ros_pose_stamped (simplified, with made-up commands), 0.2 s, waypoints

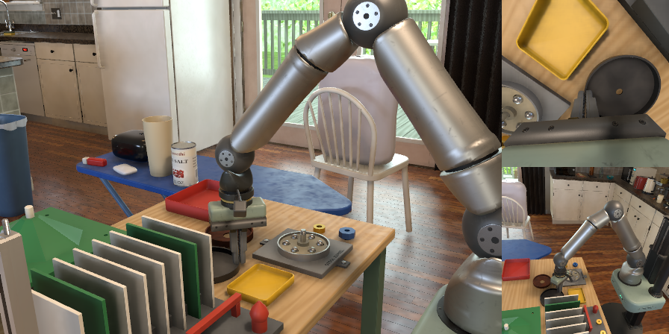R 516 41 17, 0 0 -100, 70 71 0, 3. Base. Camera -58 817 533, 54 -78 -32, -83 -56 -2
pose: {position: {x: 0.5161, y: 0.0410, z: 0.0174}, orientation: {x: -0.380, y: -0.925, z: 0.001, w: 0.001}}
gripper: {position: 0.0034}
base: {forward: 0.0000, left: 0.0000, turn_left: 0.000}

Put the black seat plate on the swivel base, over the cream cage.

pose: {position: {x: 0.5145, y: 0.0388, z: 0.0463}, orientation: {x: -0.381, y: -0.925, z: -0.001, w: -0.001}}
gripper: {position: 0.0000}
base: {forward: 0.0000, left: -0.0001, turn_left: 0.000}
